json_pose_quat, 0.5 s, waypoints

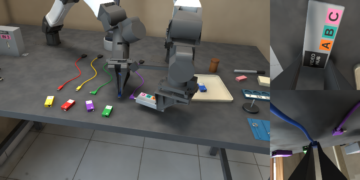R 401 159 25, 67 16 -72, -19 98 4, 10. L 441 306 36, 2 6 -100, -96 27 0, 40. Camera 983 344 445, -81 -18 -56, -25 97 4
{"right": {"position": [0.401, 0.159, 0.025], "rotation": [0.367, -0.079, 0.925, 0.054], "gripper": 0.010}, "left": {"position": [0.441, 0.306, 0.036], "rotation": [0.024, -0.602, 0.798, 0.020], "gripper": 0.040}}

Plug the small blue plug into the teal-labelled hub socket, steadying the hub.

{"right": {"position": [0.373, 0.151, 0.016], "rotation": [0.368, 0.049, 0.928, 0.002], "gripper": 0.000}, "left": {"position": [0.430, 0.208, 0.023], "rotation": [0.023, -0.671, 0.740, 0.026], "gripper": 0.030}}
